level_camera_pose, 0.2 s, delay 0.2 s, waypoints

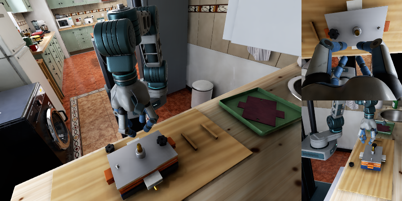R -80 322 327, 1 100 0, -92 1 40, 42, tips 0 -31 157, 31 0 158, 0 31 157, -31 0 158. Base. Camera 484, -7 58 82, 99 11 0
R480580332501600500408501540042t500500500i500500500m500500500r500500500 B500500500

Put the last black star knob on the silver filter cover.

R455581337500600500411500454043t500499500i500500499
